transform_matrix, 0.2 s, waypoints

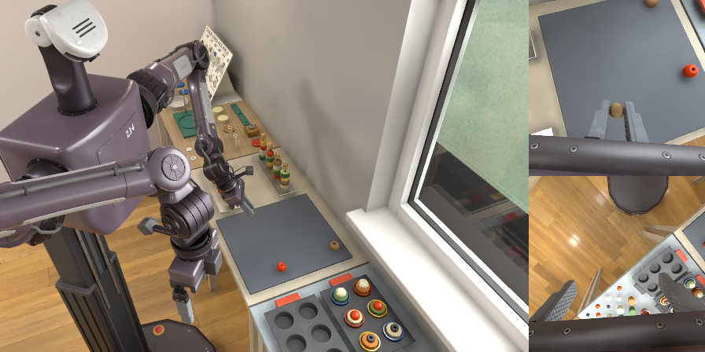R 389 -212 478, 0 0 -100, 0 100 0, 110. L 305 355 126, 48 13 -87, 28 -96 1, 19. Base. Camera 636 -639 1166, -21 73 -65, 96 27 0
right matrix: -1.000 0.001 -0.002 0.389 0.001 1.000 -0.001 -0.212 0.002 -0.001 -1.000 0.478; gripper: 0.110
left matrix: 0.832 0.276 0.481 0.305 0.243 -0.961 0.131 0.355 0.498 0.008 -0.867 0.126; gripper: 0.019
base: 0.000 0.000 0.000

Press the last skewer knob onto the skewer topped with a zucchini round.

right matrix: -1.000 0.001 0.000 0.389 0.001 1.000 0.000 -0.213 0.000 0.000 -1.000 0.478
left matrix: 0.795 0.400 0.457 0.265 0.348 -0.916 0.197 0.390 0.497 0.002 -0.868 0.142; gripper: 0.000
